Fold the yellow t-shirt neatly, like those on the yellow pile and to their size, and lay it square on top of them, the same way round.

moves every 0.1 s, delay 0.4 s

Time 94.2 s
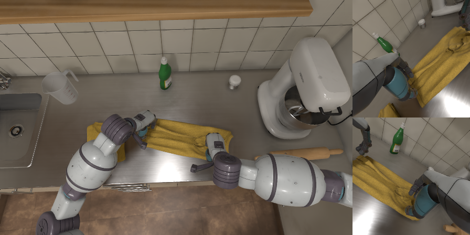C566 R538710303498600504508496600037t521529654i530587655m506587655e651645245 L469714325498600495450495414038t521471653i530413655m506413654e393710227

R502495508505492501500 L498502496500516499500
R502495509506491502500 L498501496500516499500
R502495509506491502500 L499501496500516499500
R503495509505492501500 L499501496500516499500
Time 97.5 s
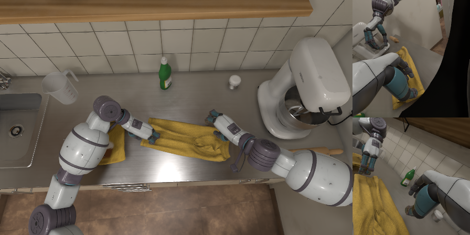C566 R542697324477590536450457576037t521529654i530587655m506587655e671653230 L467717316500600500402500520038t521471653i530413655m506413654e393697233

Le493479497
Le494480497
Le495480498
Le496482498
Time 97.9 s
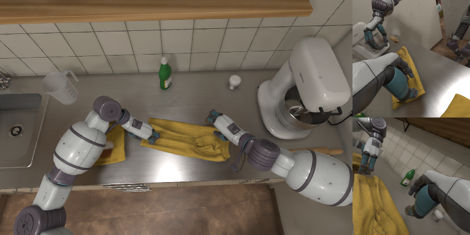C566 R542697324477590536450457576037t521529654i530587655m506587655e671653230 L467717316500600500402500520038t521471653i530413655m506413654e389687232

Le497481499
Le496480497
Le497481498
Le498481499
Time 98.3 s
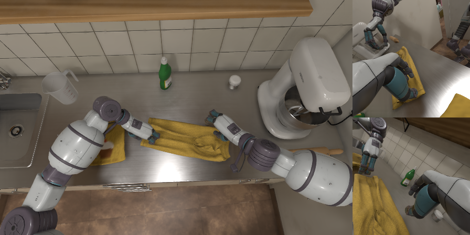C566 R542698324477590536450457576037t521529654i530587655m506587655e671653230 L467717316500600500402500520038t521471653i530413655m506413654e387679231

Le498482498
Le499483499
Le499483498
Le500481499
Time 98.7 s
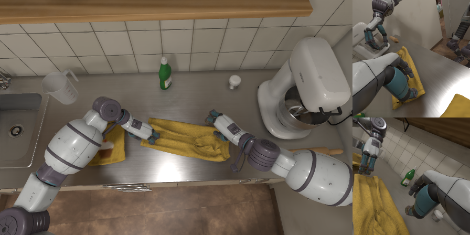C566 R542698324477590536450457576037t521529654i530587655m506587655e671653230 L467717316501600500402501520038t521471653i530413655m506413654e386670230

Le500482499
Re501501500 Le501483500
hold
hold
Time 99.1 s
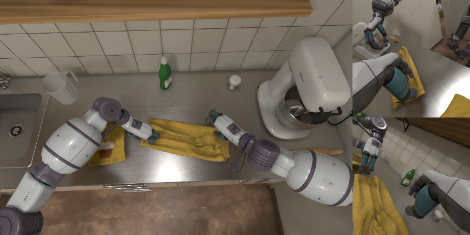C566 R542697324477590536450457575037t521529654i530587655m506587655e671652230 L467717316501600500402501520038t521471653i530413655m506413654e386662230

L499500500
L499500500
hold
hold
